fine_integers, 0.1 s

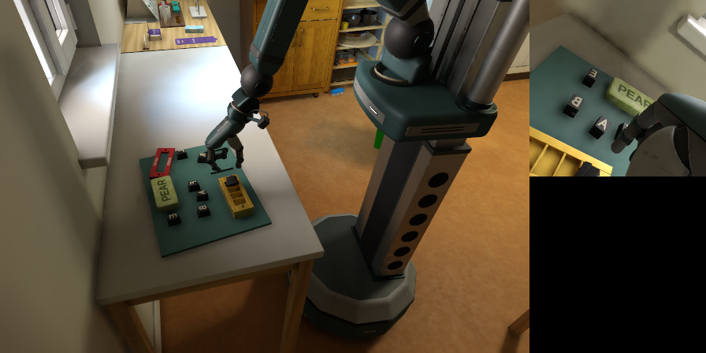R 526 113 897, -16 8 -98, 99 5 -15, 23, tips 15 20 125, 16 73 125, 6 43 74. Camera 542 796 1479, -12 -73 -67, -99 14 3
52570,11294,89653,-20555,-21480,775,2338,1518,1986,12459,1561,7314,12536,595,4334,7413

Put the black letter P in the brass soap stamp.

52674,11088,89465,-20827,-20453,1025,2459,1522,1968,12402,1561,7079,12479,592,4341,7409
